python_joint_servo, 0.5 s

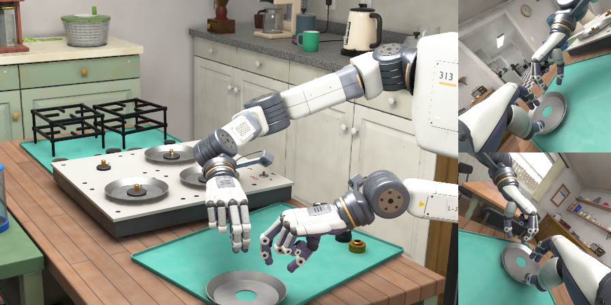R joints 66 35 -65 65 109 -41 -47, 723 -140 75, 22 34 -91, 56 73 41, 30, tips 15 24 125, 23 69 125, 7 69 125, -10 40 66, -21 39 60. L joints 62 17 -62 71 57 -37 3, 715 -42 74, 28 -30 -91, -66 63 -41, 30, tips 15 -24 124, 24 -69 125, 6 -69 125, -10 -40 66, -21 -40 60. Torso joints 643. Base. Camera 1597 659 628, -69 -66 -30, -69 72 1
right.servo_j([1.148, 0.619, -1.129, 1.126, 1.902, -0.719, -0.818])
right.gripper.move(0.030)
right.move_thumb(0.015, 0.024, 0.125)
right.move_index(0.023, 0.069, 0.125)
right.move_middle(0.007, 0.069, 0.125)
right.move_ring(-0.010, 0.040, 0.066)
right.move_little(-0.021, 0.039, 0.060)
left.servo_j([1.083, 0.294, -1.083, 1.241, 0.999, -0.640, 0.049])
left.gripper.move(0.030)
left.move_thumb(0.015, -0.024, 0.124)
left.move_index(0.024, -0.069, 0.125)
left.move_middle(0.006, -0.069, 0.125)
left.move_ring(-0.010, -0.040, 0.066)
left.move_little(-0.021, -0.040, 0.060)
torso.move(0.643)
base.move(0.000, 0.000, 0.000)

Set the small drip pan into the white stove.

right.servo_j([1.102, 0.559, -1.091, 1.012, 1.946, -0.781, -0.983])
right.move_ring(-0.010, 0.040, 0.065)
right.move_little(-0.021, 0.039, 0.059)
left.servo_j([1.068, 0.297, -1.120, 1.161, 1.173, -0.585, -0.149])
left.move_index(0.024, -0.070, 0.125)
left.move_little(-0.021, -0.039, 0.059)
